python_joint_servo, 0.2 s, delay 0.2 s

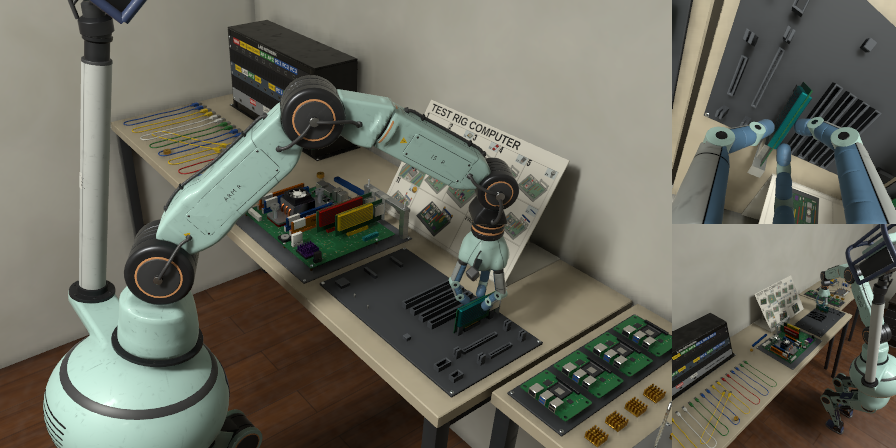R joints 31 30 80 7 60 -124, 472 -289 67, 0 0 -100, 0 100 0, 27, tips 0 -21 146, 19 11 146, -19 11 147. Torso joints 156. Base. Camera -385 -991 891, 50 69 -52, 81 -59 0
arm.servo_j([0.546, 0.525, 1.403, 0.117, 1.050, -2.163])
arm.gripper.move(0.027)
arm.move_thumb(0.000, -0.021, 0.146)
arm.move_index(0.019, 0.011, 0.146)
arm.move_middle(-0.019, 0.011, 0.147)
torso.move(0.156)
base.move(0.000, 0.000, 0.000)

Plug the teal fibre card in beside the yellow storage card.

arm.servo_j([0.546, 0.525, 1.410, 0.118, 1.041, -2.165])
arm.gripper.move(0.020)
arm.move_thumb(0.000, -0.017, 0.146)
arm.move_index(0.015, 0.009, 0.147)
arm.move_middle(-0.015, 0.009, 0.147)
